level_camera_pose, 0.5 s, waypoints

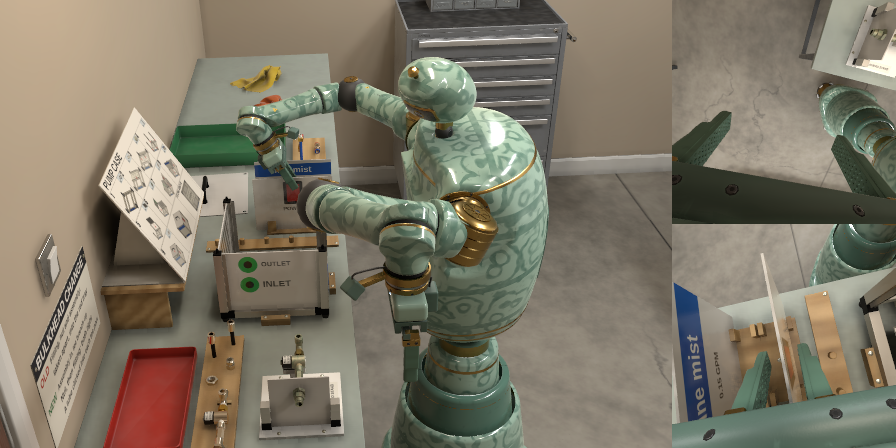R -146 1033 1915, 47 88 1, 4 -2 -100, 31. L 85 801 939, 0 100 0, -5 0 100, 110. Base. Camera 1187, -1 52 85, 100 3 0
R464758729547588501504498400031 L521700485500600500495500600110 B500500500

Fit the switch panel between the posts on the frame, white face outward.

R466762729547588501505498400031
